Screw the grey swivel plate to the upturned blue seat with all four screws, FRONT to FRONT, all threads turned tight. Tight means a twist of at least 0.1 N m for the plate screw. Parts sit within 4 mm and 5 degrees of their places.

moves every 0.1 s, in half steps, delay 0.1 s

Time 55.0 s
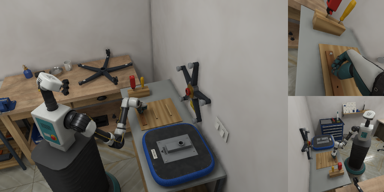C539 R469825592500600500542500591002t515537625i524554625m506555625r490541561l478540555e426818512

R533434490500510500500
R565430479500520500500
R594432470500530500500
R610440462500536500500
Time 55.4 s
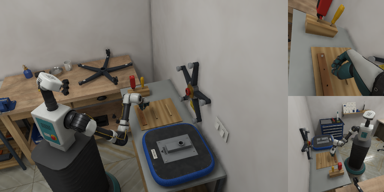C539 R477813590500600500549500587002t515537625i524554625m506555625r490541561l478540555e434811513

R614448455499538498500
R613454449501540497500
R612460443501542497500
R611464435499544498500
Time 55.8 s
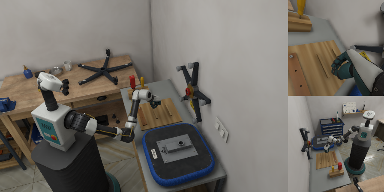C539 R501802581500600500570500571002t515537625i524554625m506555625r490541561l478540555e447800510

R605468429499544498500t499505498
R601472420499546498500
R596476413499546498500
R589478405499546498500
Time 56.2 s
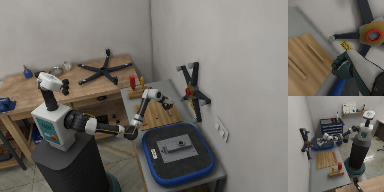C539 R524796567500600500589500545002t515538624i524554625m506556626r490541561l478540555e454790507

R581480398501546497500
R573484391501548497500
R566488385499548498500
R558492382499546498500
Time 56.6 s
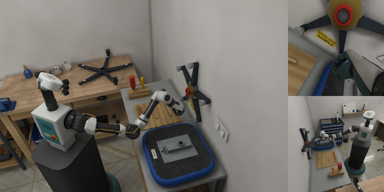C539 R542793546500600500599500513002t514538624i524554625m506556626r490541561l478540555e459782502

R549494378499544498500
R539498374500544500500
R533502372500544500500
R525510370499542498500
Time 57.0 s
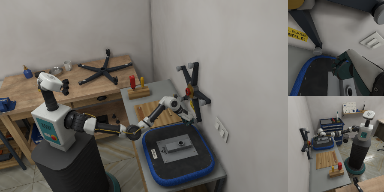C539 R554793521500600500598500480002t514538624i524554625m506556626r490541561l478540555e461776494

R518518373497540499500
R512530374497538499500
R506540386500534500500
R500544418500524500500
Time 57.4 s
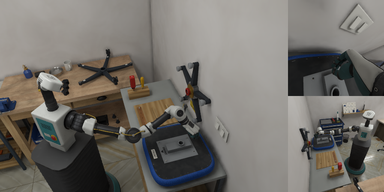C539 R560797494500600500588500452002t514538624i524554625m506556626r490541561l478540555e462771483

R496540455500512500500
R495524485499504498500
hold
R491498500
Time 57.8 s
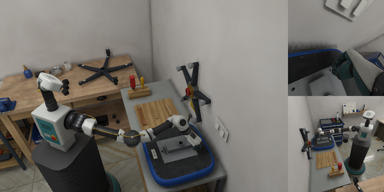C539 R561806482500600500582500442002t514538624i524554625m506556626r490541561l478540555e461770476

hold
R493496499
hold
hold
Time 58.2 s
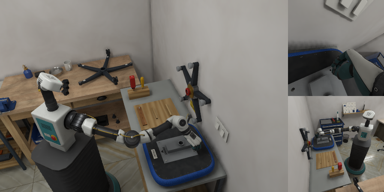C539 R561806482501600500582500442002t514538624i524554625m506556626r490541561l478540555e461770476

hold
hold
R489504501
R487512502
R489512501
